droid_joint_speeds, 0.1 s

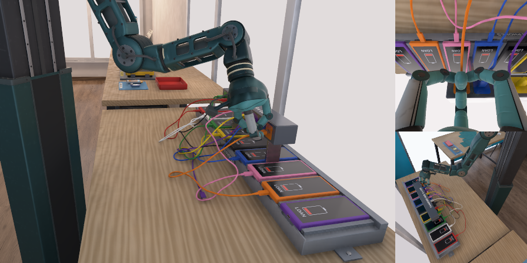R joints -1 21 89 -26 -88 -86, 582 -5 142, 37 25 -89, -7 97 24, 17, tips 0 -13 136, 14 8 137, 19 -11 116. Torso joints 804. Base. Camera 631 -716 412, -27 89 -36, 95 30 4

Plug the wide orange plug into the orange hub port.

[0.00, 0.10, -0.11, 0.01, -0.06, 0.01, 0.88, 0.000, 0.000, 0.000, 0.000, 0.000, 0.000, 0.000, 0.000, 0.000, 0.000, 0.000, 0.000, 0.00]
